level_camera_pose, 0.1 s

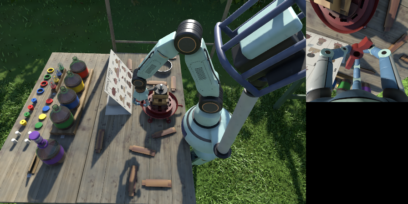R -45 953 726, 3 99 11, -19 11 -98, 26, tips 0 -23 145, 18 11 145, -17 9 145. Base. Camera 1165, 2 79 61, 100 -3 0
R489738432503599511481511402026t500500500i500500500m500500500 B500500500

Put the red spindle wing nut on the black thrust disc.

R497728439506599510469511406011t500522489i476482483m523487486
